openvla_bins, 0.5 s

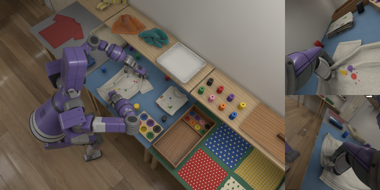R -234 43 1803, -3 45 89, -42 -82 40, 17, tips 16 33 124, 21 64 126, 4 65 126, -12 64 122. L -8 -148 1909, 3 43 90, -97 -19 12, 18, tips 15 -33 123, 21 -65 125, 4 -67 125, -13 -64 122. Base. Camera 2353, 1 -47 -88

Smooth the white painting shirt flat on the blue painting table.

127 123 130 128 128 128 0 131 153 118 127 114 123 129 120 125 128 126 128 123 127 128 128 128 128 0 130 113 121 128 137 125 128 134 126 128 130 128 128 128 128
